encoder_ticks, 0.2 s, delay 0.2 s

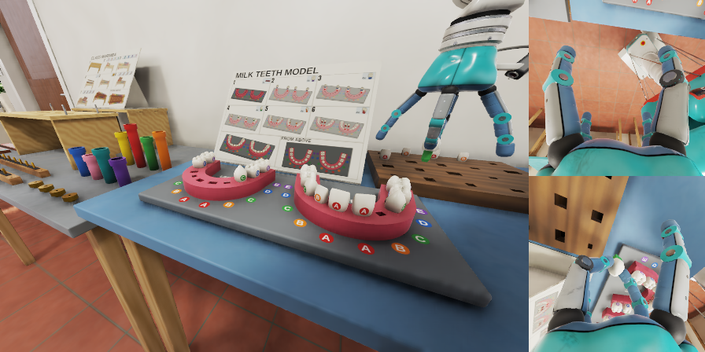R joints 48 120 -47 135 109 -72 -70, 283 -431 914, 0 0 -100, -25 97 0, 14, tips 0 -15 123, 76 0 122, 0 12 122, -76 0 122. L joints 118 48 -73 98 -59 98 -12, 391 91 1091, 0 0 -100, 0 -100 0, 126, tips 0 73 123, 73 0 123, 0 -73 123, -73 0 123. Torso joints 349. Base. Head -29 23. Camera 159 -44 975, 81 -44 -39, -48 -88 0
2589,3410,1514,3589,3285,1229,1250,14,0,-15,123,76,0,122,0,12,122,-76,0,122,3390,2596,1219,3162,1376,3163,1917,126,0,73,123,73,0,123,0,-73,123,-73,0,123,349,0,0,2048,1723,2310

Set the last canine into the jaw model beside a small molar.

2699,3094,1570,3606,3205,1024,1639,0,0,-5,118,76,0,122,0,-1,115,-76,0,122,3389,2597,1219,3165,1376,3161,1917,126,0,73,123,73,0,123,0,-73,123,-73,0,123,350,0,0,2048,1723,2310
